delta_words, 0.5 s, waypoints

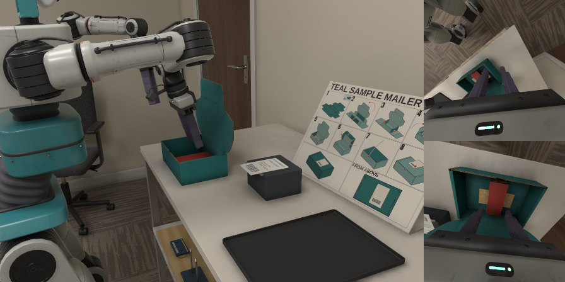R -75 368 1079, 24 97 11, -39 -1 92, 64. L -220 260 1226, 16 98 -15, 13 13 98, 36. Base. Camera 462, -2 33 95, 100 5 0

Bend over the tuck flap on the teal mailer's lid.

R right 12 up 50 near 39 tipaway 1 ccw 19 close 24 L right 49 up 44 near 14 tipnear 4 cw 18 tipright 9
